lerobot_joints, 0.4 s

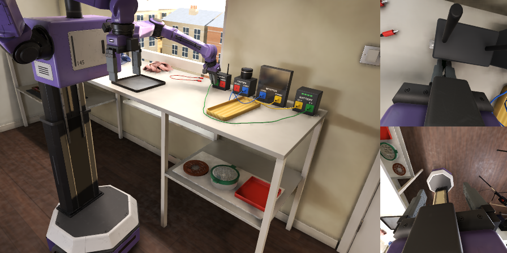R joints 152 29 43 106 -14 -89 74, 448 -137 294, 0 0 -100, 0 -100 0, 94. L joints 77 101 84 89 -89 -76 99, 356 718 51, 5 38 -92, 99 -14 0, 10. Torso joints 807. Base. Camera 1057 -756 537, -45 77 -45, 85 52 5
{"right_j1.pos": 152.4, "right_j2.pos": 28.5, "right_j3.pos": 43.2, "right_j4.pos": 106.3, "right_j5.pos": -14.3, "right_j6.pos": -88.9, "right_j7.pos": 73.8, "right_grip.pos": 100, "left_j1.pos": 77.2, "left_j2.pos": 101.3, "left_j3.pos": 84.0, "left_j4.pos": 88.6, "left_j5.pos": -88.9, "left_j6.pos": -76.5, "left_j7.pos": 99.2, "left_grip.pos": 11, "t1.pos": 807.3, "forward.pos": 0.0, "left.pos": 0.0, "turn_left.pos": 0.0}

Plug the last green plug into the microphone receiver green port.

{"right_j1.pos": 152.5, "right_j2.pos": 28.6, "right_j3.pos": 43.2, "right_j4.pos": 106.3, "right_j5.pos": -14.3, "right_j6.pos": -88.9, "right_j7.pos": 73.7, "right_grip.pos": 100, "left_j1.pos": 77.3, "left_j2.pos": 101.3, "left_j3.pos": 84.0, "left_j4.pos": 88.7, "left_j5.pos": -88.8, "left_j6.pos": -76.6, "left_j7.pos": 99.2, "left_grip.pos": 32, "t1.pos": 807.3, "forward.pos": 0.0, "left.pos": 0.0, "turn_left.pos": 0.0}
